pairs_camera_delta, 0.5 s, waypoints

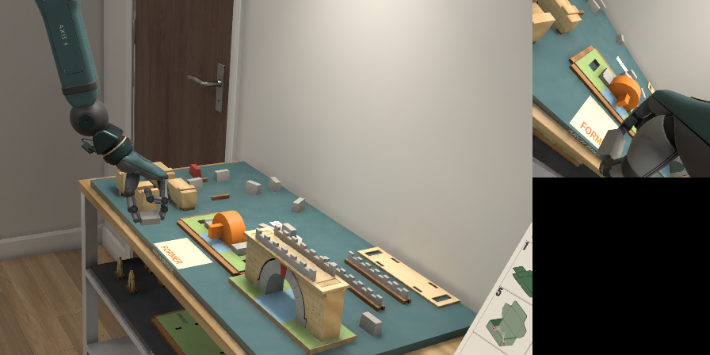R -241 77 1547, 4 99 10, 92 -8 39, 23, tips 14 19 124, 15 71 126, 6 44 69. Base. Camera 732, 7 -94 -35

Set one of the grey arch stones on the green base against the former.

position x=+0 y=+0 z=-1 rotation rx=-0.1 ry=+0.1 rz=+0.0 grip=-15 thumb thumb_x=+0 thumb_y=+4 thumb_z=+0 index index_x=+0 index_y=-4 index_z=-1 middle middle_x=+0 middle_y=+0 middle_z=+1 | base forward=+6 left=+1 turn_left=+5.6
